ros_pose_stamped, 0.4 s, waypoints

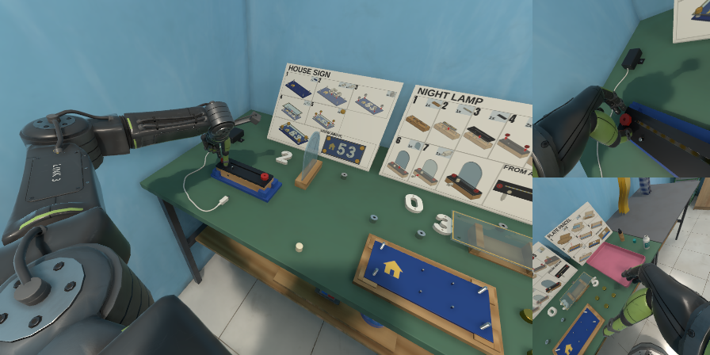R 322 -363 1107, 55 52 -65, 46 -84 -27, 96, tips 15 -12 123, 21 106 124, 4 106 125, -13 107 122, -28 104 102. L 478 550 849, 0 0 -100, -49 -87 0, 36, tips 15 -21 124, 24 -72 125, 6 -72 125, -10 -40 66, -21 -39 59. Base. Head 39 41. Camera 85 53 1307, 59 47 -66, 63 -78 0
right_pose: {position: {x: 0.3218, y: -0.3627, z: 1.1071}, orientation: {x: -0.892, y: -0.173, z: -0.354, w: 0.222}}
right_gripper: {position: 0.0960}
right_thumb: {thumb_x: 0.0149, thumb_y: -0.0120, thumb_z: 0.1231}
right_index: {index_x: 0.0211, index_y: 0.1056, index_z: 0.1242}
right_middle: {middle_x: 0.0039, middle_y: 0.1063, middle_z: 0.1253}
right_ring: {ring_x: -0.0126, ring_y: 0.1067, ring_z: 0.1216}
right_little: {little_x: -0.0282, little_y: 0.1044, little_z: 0.1022}
left_pose: {position: {x: 0.4780, y: 0.5502, z: 0.8490}, orientation: {x: -0.968, y: 0.252, z: -0.001, w: 0.002}}
left_gripper: {position: 0.0356}
left_thumb: {thumb_x: 0.0150, thumb_y: -0.0215, thumb_z: 0.1243}
left_index: {index_x: 0.0237, index_y: -0.0719, index_z: 0.1251}
left_middle: {middle_x: 0.0062, middle_y: -0.0722, middle_z: 0.1251}
left_ring: {ring_x: -0.0099, ring_y: -0.0403, ring_z: 0.0658}
left_little: {little_x: -0.0214, little_y: -0.0390, little_z: 0.0592}
base: {forward: 0.0000, left: 0.0000, turn_left: 0.000}
head: {pan: 0.678, tilt: 0.721}

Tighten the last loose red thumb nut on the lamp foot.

right_pose: {position: {x: 0.3224, y: -0.3630, z: 1.1069}, orientation: {x: -0.892, y: -0.173, z: -0.354, w: 0.222}}
left_pose: {position: {x: 0.4788, y: 0.5512, z: 0.8473}, orientation: {x: -0.987, y: -0.159, z: 0.001, w: 0.001}}
left_gripper: {position: 0.0352}
left_thumb: {thumb_x: 0.0150, thumb_y: -0.0220, thumb_z: 0.1243}
left_index: {index_x: 0.0233, index_y: -0.0726, index_z: 0.1254}
left_middle: {middle_x: 0.0064, middle_y: -0.0724, middle_z: 0.1251}
left_ring: {ring_x: -0.0099, ring_y: -0.0402, ring_z: 0.0657}
left_little: {little_x: -0.0212, little_y: -0.0390, little_z: 0.0589}
base: {forward: 0.0000, left: 0.0002, turn_left: 0.000}
